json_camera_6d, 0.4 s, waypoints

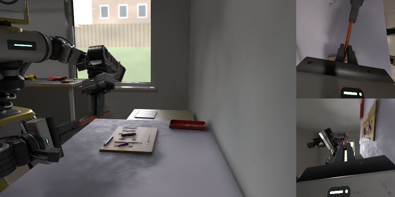R -210 79 629, 51 -25 82, 20 96 17, 8. L -162 48 705, 6 96 -27, -81 20 55, 11. Base. Camera 334, 0 -98 -19
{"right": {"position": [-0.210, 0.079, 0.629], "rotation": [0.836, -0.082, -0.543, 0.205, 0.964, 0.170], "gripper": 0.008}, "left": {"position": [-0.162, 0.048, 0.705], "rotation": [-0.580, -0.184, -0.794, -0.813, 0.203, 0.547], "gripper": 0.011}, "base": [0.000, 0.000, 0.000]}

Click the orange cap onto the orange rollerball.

{"right": {"position": [-0.210, 0.079, 0.629], "rotation": [0.836, -0.082, -0.543, 0.205, 0.964, 0.170], "gripper": 0.000}, "left": {"position": [-0.166, 0.049, 0.704], "rotation": [-0.580, -0.185, -0.793, -0.812, 0.203, 0.547], "gripper": 0.000}, "base": [0.000, 0.000, 0.000]}
